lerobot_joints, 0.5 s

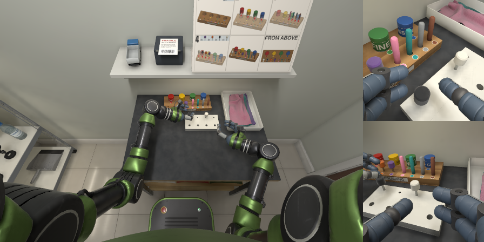R joints 29 -16 117 77 -92 23, 501 -215 126, 89 32 -31, 34 -94 0, 22, tips 0 -21 146, 12 19 147, -12 19 147. L joints -9 13 89 65 -89 35, 612 -43 93, 57 -63 -53, -74 -67 0, 34, tips 0 26 146, 12 -25 146, -12 -25 147. Torso joints 595. Base. Head 0 57. Camera 102 -1 787, 54 0 -84, 0 -100 0
{"right_j1.pos": 28.5, "right_j2.pos": -15.8, "right_j3.pos": 117.0, "right_j4.pos": 76.6, "right_j5.pos": -92.5, "right_j6.pos": 22.8, "right_grip.pos": 18, "right_thumb_x.pos": 0.0, "right_thumb_y.pos": -20.7, "right_thumb_z.pos": 146.0, "right_index_x.pos": 11.5, "right_index_y.pos": 18.7, "right_index_z.pos": 146.6, "right_middle_x.pos": -11.5, "right_middle_y.pos": 19.0, "right_middle_z.pos": 146.8, "left_j1.pos": -9.3, "left_j2.pos": 12.8, "left_j3.pos": 88.8, "left_j4.pos": 65.3, "left_j5.pos": -88.8, "left_j6.pos": 35.1, "left_grip.pos": 27, "left_thumb_x.pos": 0.0, "left_thumb_y.pos": 26.3, "left_thumb_z.pos": 145.7, "left_index_x.pos": 11.5, "left_index_y.pos": -25.2, "left_index_z.pos": 146.4, "left_middle_x.pos": -11.5, "left_middle_y.pos": -24.8, "left_middle_z.pos": 146.8, "t1.pos": 594.5, "forward.pos": 0.0, "left.pos": 0.0, "turn_left.pos": 0.0, "pan.pos": 0.0, "tilt.pos": 57.3}

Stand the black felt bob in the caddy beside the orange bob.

{"right_j1.pos": 28.5, "right_j2.pos": -15.8, "right_j3.pos": 117.1, "right_j4.pos": 76.6, "right_j5.pos": -92.5, "right_j6.pos": 22.8, "right_grip.pos": 18, "right_thumb_x.pos": 0.0, "right_thumb_y.pos": -20.8, "right_thumb_z.pos": 146.0, "right_index_x.pos": 11.5, "right_index_y.pos": 18.8, "right_index_z.pos": 146.5, "right_middle_x.pos": -11.5, "right_middle_y.pos": 19.1, "right_middle_z.pos": 146.7, "left_j1.pos": -9.4, "left_j2.pos": 12.5, "left_j3.pos": 84.0, "left_j4.pos": 65.6, "left_j5.pos": -86.7, "left_j6.pos": 30.3, "left_grip.pos": 27, "left_thumb_x.pos": 0.0, "left_thumb_y.pos": 25.8, "left_thumb_z.pos": 145.6, "left_index_x.pos": 11.5, "left_index_y.pos": -25.3, "left_index_z.pos": 146.4, "left_middle_x.pos": -11.5, "left_middle_y.pos": -24.4, "left_middle_z.pos": 146.7, "t1.pos": 594.6, "forward.pos": -0.1, "left.pos": 0.1, "turn_left.pos": 0.0, "pan.pos": -0.1, "tilt.pos": 57.3}
